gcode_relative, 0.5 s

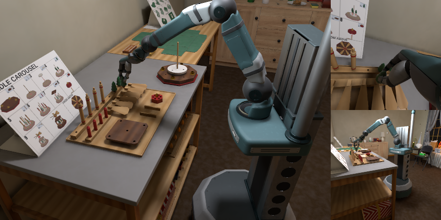R 642 -235 884, 26 20 -94, 67 -74 3, 7, tips 15 30 124, 16 59 126, 7 44 64. Base. Camera 423 937 1486, 1 -83 -56, -100 -1 -1

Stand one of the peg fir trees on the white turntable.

G91 G1 X-117.4 Y-29.6 Z1.6 A0.1 B0.2 C-8.4 S0.0
M100 (thumb) 0.4 1.0 0.1
M100 (index) -0.2 -1.4 0.2
M100 (middle) 0.1 1.1 -0.3
